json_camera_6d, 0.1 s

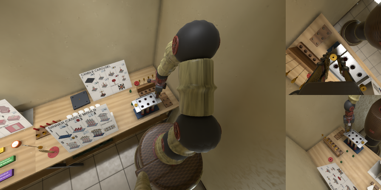R 120 0 956, -1 49 87, -24 84 -48, 26. Base. Camera 1846, 0 -50 -87
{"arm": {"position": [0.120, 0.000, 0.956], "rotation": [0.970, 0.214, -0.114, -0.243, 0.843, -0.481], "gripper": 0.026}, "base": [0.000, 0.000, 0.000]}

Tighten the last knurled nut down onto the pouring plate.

{"arm": {"position": [0.120, -0.001, 0.955], "rotation": [0.707, 0.616, -0.348, -0.708, 0.614, -0.350], "gripper": 0.040}, "base": [0.000, 0.000, 0.000]}
